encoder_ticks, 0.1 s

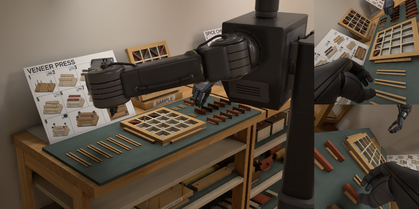R joints 34 81 -66 93 134 -42 -102, 419 -376 55, 20 6 -98, 25 96 11, 12, tips 13 27 105, 20 52 105, 5 51 105, -8 33 56, -18 33 51. L joints 77 48 -89 103 84 -47 -7, 519 108 164, 0 0 -100, -49 87 0, 13, tips 13 -27 105, 20 -52 106, 5 -52 105, -8 -34 56, -18 -33 50. Torso joints 831. Base. Camera -320 1216 705, 48 -80 -35, -86 -51 0
2439,2966,1292,3101,3569,1575,887,12,13,27,105,20,52,105,5,51,105,-8,33,56,-18,33,51,2920,2596,1040,3216,2999,1516,1965,13,13,-27,105,20,-52,106,5,-52,105,-8,-34,56,-18,-33,50,831,0,0,2048

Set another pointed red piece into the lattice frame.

2437,2967,1292,3099,3571,1576,886,12,13,26,104,20,52,105,5,51,105,-9,33,56,-18,33,51,2920,2596,1039,3217,2999,1516,1966,13,13,-27,105,20,-52,106,5,-52,105,-8,-34,55,-18,-33,50,831,0,0,2048
